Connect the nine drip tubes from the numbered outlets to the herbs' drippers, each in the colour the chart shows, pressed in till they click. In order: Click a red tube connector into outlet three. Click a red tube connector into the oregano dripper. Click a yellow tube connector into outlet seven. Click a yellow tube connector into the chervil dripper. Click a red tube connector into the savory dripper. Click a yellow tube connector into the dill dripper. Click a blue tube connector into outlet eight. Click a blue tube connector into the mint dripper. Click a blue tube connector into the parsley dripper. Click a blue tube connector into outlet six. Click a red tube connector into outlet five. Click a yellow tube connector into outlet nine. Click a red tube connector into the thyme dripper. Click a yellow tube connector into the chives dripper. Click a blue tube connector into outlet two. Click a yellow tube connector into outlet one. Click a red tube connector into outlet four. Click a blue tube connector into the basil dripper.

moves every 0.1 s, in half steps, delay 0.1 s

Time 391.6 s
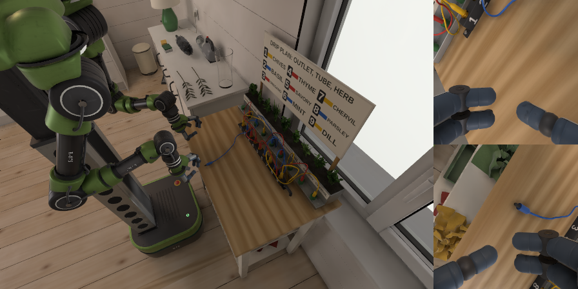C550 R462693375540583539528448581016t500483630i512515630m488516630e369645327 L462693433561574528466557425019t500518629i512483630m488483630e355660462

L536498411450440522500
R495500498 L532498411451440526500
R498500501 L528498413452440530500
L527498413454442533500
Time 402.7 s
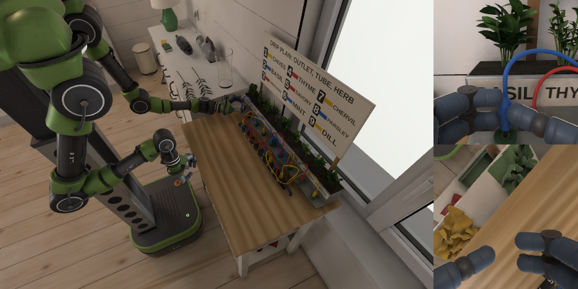C550 R459693374533587537520455587018t500482630i512517631m488517631e370645326 L524696489592503539539511409004t500510626i512489630m488489630e390660460

L500510500
L497508499
hold
L497506499
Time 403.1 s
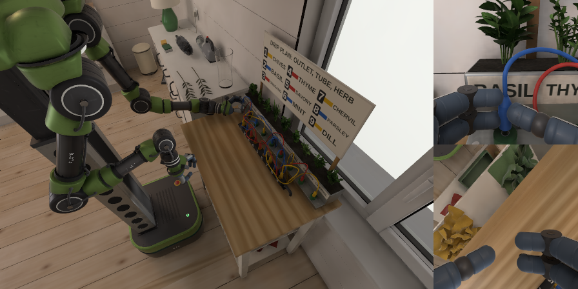C550 R459693374533587537520455587018t500482630i512517631m488517631e370645326 L524697489592503539539511409004t500510626i512489630m488489630e390660460

hold
hold
hold
L497508499
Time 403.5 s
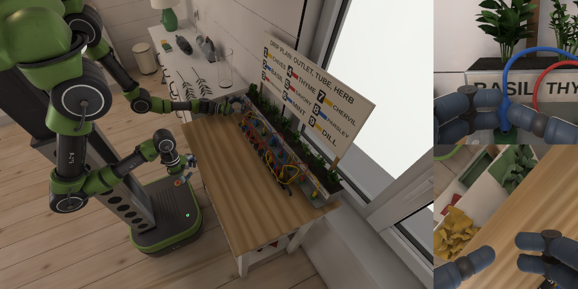C550 R459693374533587537520455587018t500482630i512517631m488517631e370645326 L524697489592503539539511409004t500510626i512489630m488489630e390660460

L497514499
L497518499
L497522499
L497524499
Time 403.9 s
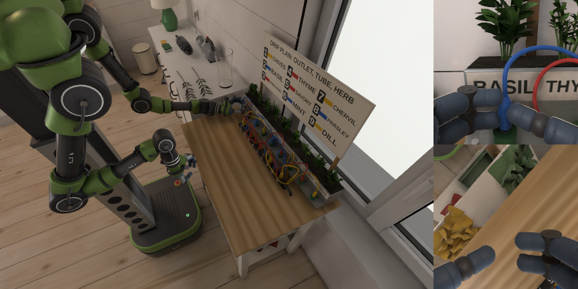C550 R458693374533587537520455587018t500482630i512517631m488517631e370645326 L524698489592502539539511409004t500510626i512489630m488489630e391660460

L497526499
L497520499
hold
hold
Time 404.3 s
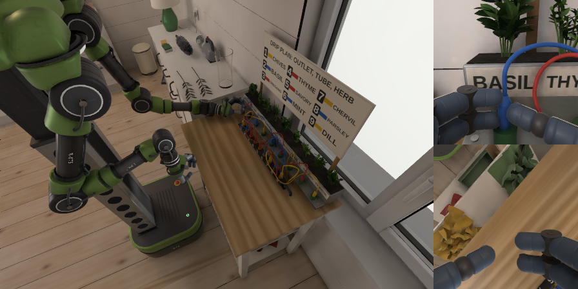C550 R458693374533587538520455587018t500482630i512517631m488517631e370645326 L524699489592502539539511409004t500509626i512489630m488489630e392660460

hold
L497508499
L497500499500500500500m500513493
L498500501t500492495i500509495m500509495
L498500501t500501501i500501499m500500499
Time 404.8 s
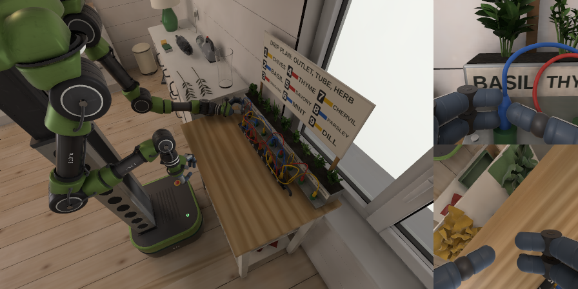C550 R459693374533587537520455587018t500482630i512517631m488517631e370645326 L524699489592503539539511409004t500509626i512489630m488489630e391660460

Lt500508504i500495501m500495501
Lt500508504i500494501m500494501
Lt500508503i500494500m500494500
Lt500504501i500497500m500497500
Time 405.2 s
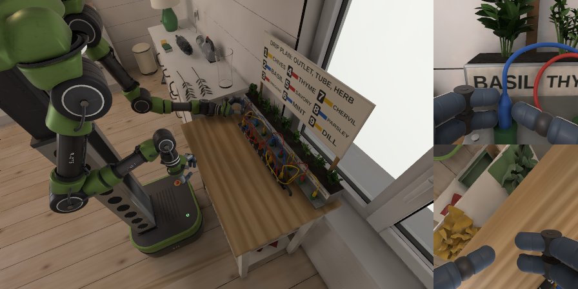C550 R459693374533587537520455587018t500482630i512517631m488517631e370645326 L524699489592502539539511408013t500516629i512485631m488485631e391660460

Lt500501500i500499500m500499500
R497500499 L497498499t500499500
L491498496i500501500m500501500
L482496491
L473494487
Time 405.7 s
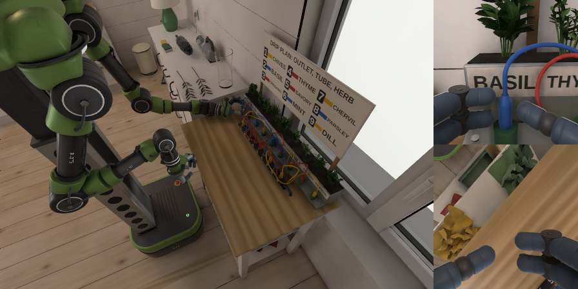C550 R459693374533587537520455587018t500482630i512517631m488517631e370645326 L524699489592502539539511409019t500518630i512483631m488483631e390660460

L466492486t500496500i500504500m500504500
L463488486t500495500i500505500m500505500
L463484486t500495500i500505500m500505500
L466478486499502498500t500495500i500505500m500505500
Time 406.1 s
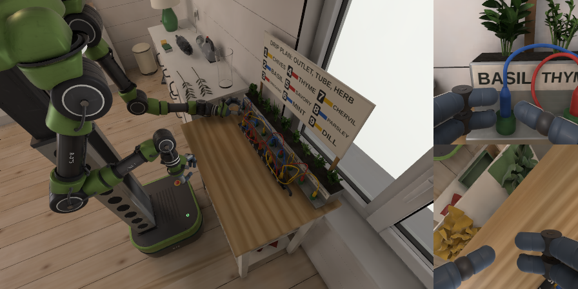C550 R459693374533587537520455587018t500482630i512517631m488517631e370645326 L518697487592502539539511409011t500514630i512487631m488487631e383661457

L469470489497502499500t500495500i500505500m500505500
L473462492493506504500t500495500i500505500m500505500
L472450490489512508500t500495500i500505500m500505500
L459434483482516521500t500498499i500502499m500501499
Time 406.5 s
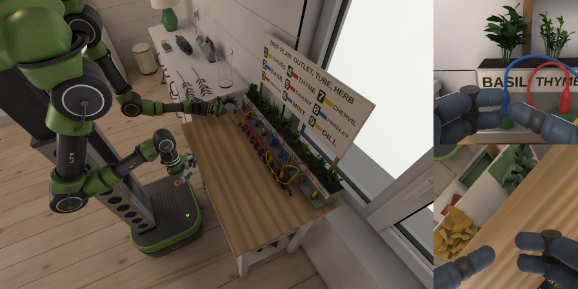C550 R459693374533587537520455587018t500482630i512517631m488517631e370645326 L513692485593504537537509407000t500508630i512492631m488492631e376662455

L439422475478518535500t500492495i500506497m500506497
L420424468477512551500t500487490i500510494m500510494
L404442460479504563500t500484487i500513492m500513492
L401462446483494570500t500489491i500510494m500510494
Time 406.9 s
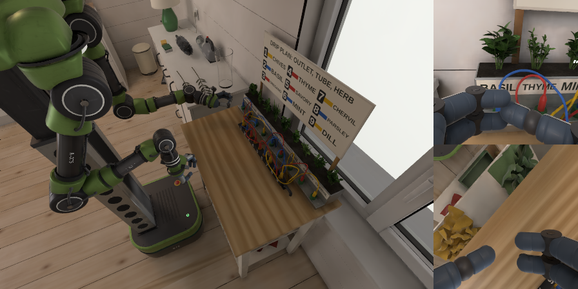C550 R459693374533587537520455587018t500482630i512517631m488517631e370645326 L505682481593523527527504404000t500503627i512496629m488496629e368662453

L410476432488488567500t500493496i500506497m500506497
L428486416496500539500t500499500i500502500m500502500
L447496399502524499500t500501502i500499501m500500501
L463504384505542463500t500505501i500496501m500496501
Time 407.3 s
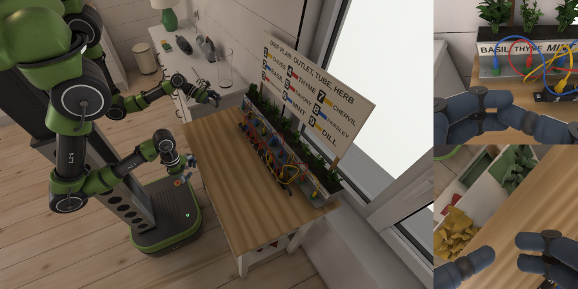C550 R459693374533587537520455587018t500482630i512517631m488517631e370645326 L489677468578557526526507404000t500502627i512497629m488497629e356660451

L479508371507548444500t500517503i500485502m500485502
L489510368506544438500t500526502i500477501m500477501
L496512369506538438500
L498512381505530445500t500515500i500484500m500484500
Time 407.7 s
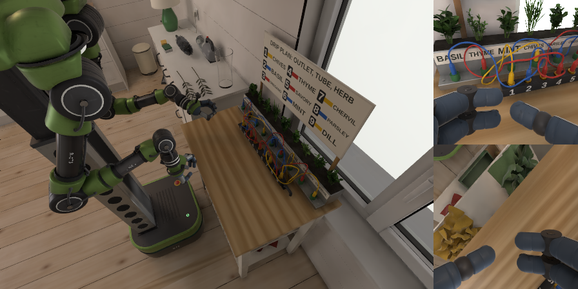C550 R458693374533587537520455587018t500482630i512517631m488517631e370645326 L486678448594534507505507400016t500518629i512485631m488485631e347658451

L500512398505524454500
L500510428504518469500i500495500m500495500
Lt500501500i500499499
hold
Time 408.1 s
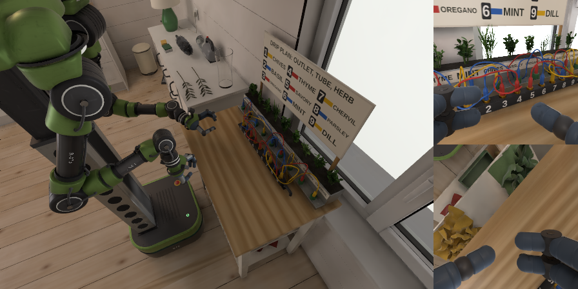C550 R459693374533587537520455587018t500482630i512517631m488517631e370645326 L485679430599507493492510401046t500532629i512469631m488469631e347658456

hold
hold
hold
hold
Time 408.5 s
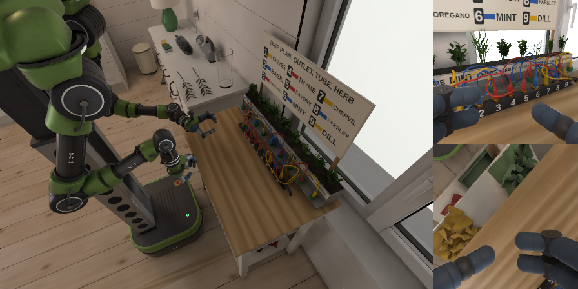C550 R459693374533587537520455587018t500482630i512517631m488517631e370645326 L486679428599504491490511401046t500532629i512470630m488469631e347658456

hold
hold
hold
hold
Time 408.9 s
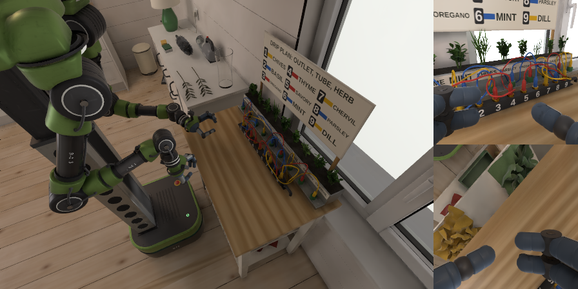C550 R459693374533587537520455587018t500482630i512517631m488517631e370645326 L486679428599505491490511401046t500532629i512470630m488469631e347658456

hold
hold
hold
hold
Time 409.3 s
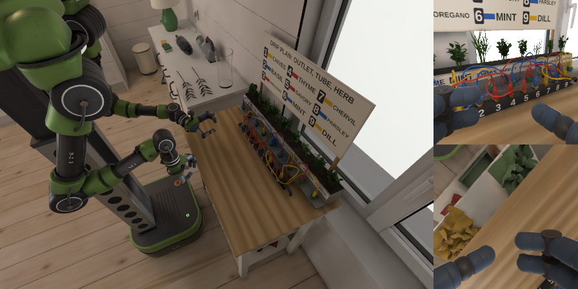C550 R459693374533587537520455587018t500482630i512517631m488517631e370645326 L486679428599505491490511401046t500532629i512470630m488469631e347658456

done
